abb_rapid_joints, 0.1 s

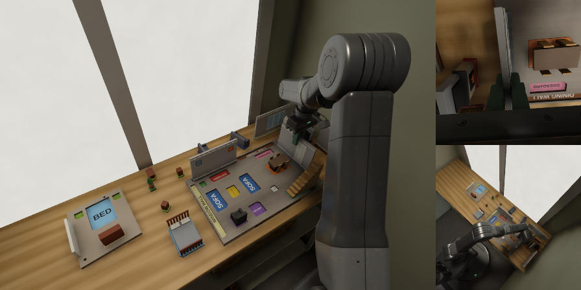R joints 34 48 71 0 61 149, 505 -376 113, 0 -1 -100, 5 100 -1, 8. Torso joints 445. Base. Camera 123 221 731, 60 -38 -70, -55 -84 -2
MoveAbsJ [33.7,47.7,70.9,-0.3,61.0,149.3], vmax, fine, tool0;
g_MoveTo 7.6;
Set_torso [444.8];
Set_base [0.0,0.0,0.0];

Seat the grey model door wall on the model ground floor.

MoveAbsJ [33.7,47.9,70.7,-0.3,61.1,149.2], vmax, fine, tool0;
g_MoveTo 17.6;
Set_base [0.0,-0.2,0.0];
